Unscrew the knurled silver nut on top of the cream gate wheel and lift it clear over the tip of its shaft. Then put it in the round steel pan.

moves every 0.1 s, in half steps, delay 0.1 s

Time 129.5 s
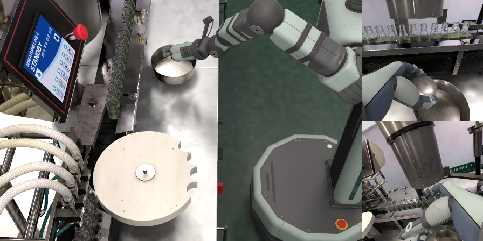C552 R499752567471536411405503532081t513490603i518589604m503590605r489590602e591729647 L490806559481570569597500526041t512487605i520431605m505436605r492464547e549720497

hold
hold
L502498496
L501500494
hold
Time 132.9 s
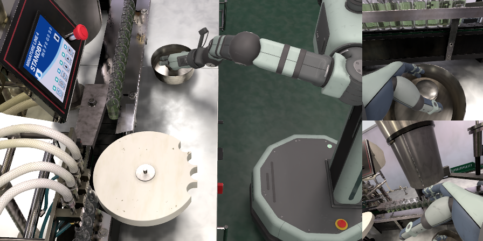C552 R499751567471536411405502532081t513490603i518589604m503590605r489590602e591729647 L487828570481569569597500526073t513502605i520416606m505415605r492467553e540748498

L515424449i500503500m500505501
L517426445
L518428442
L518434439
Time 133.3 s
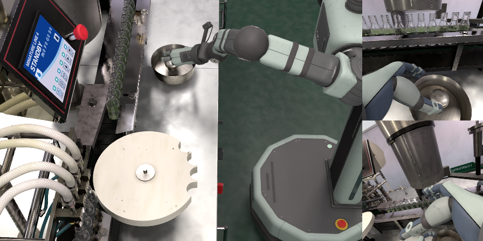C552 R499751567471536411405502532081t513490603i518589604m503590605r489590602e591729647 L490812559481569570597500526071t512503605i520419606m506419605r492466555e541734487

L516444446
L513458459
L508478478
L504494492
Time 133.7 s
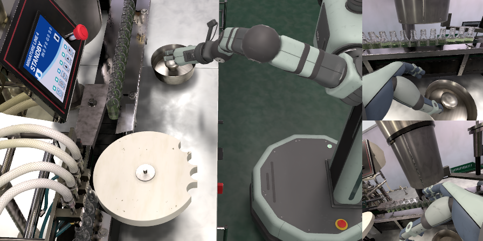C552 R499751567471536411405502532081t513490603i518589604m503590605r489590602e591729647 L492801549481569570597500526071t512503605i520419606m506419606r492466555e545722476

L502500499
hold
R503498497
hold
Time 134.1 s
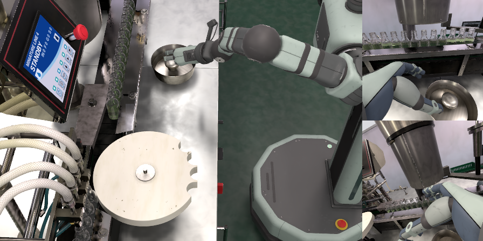C552 R499752567471536411405503532081t513490603i518589604m503590605r489590602e591729647 L492801549481569570597500526071t512503605i520419606m506419606r492466555e545722475

hold
hold
hold
hold
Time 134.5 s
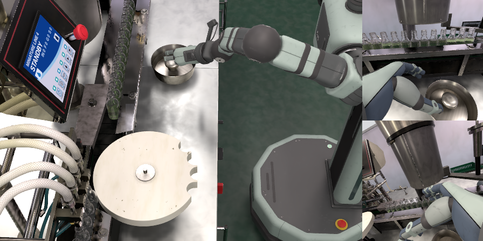C552 R499751567471536411405502532081t513490603i518589604m503590605r489590602e591729647 L492801549481569570597500526071t512503605i520419606m506419606r492466555e545722475

hold
hold
hold
hold
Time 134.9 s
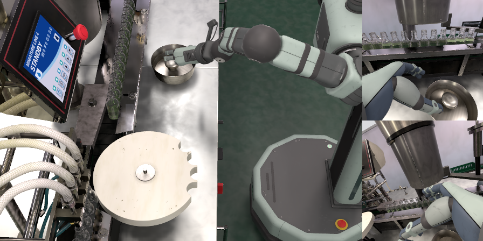C552 R499751567471536411405502532081t513490603i518589604m503590605r489590602e591729647 L492801549481569570597500526071t512503605i520419606m506419606r492466555e545722475

done
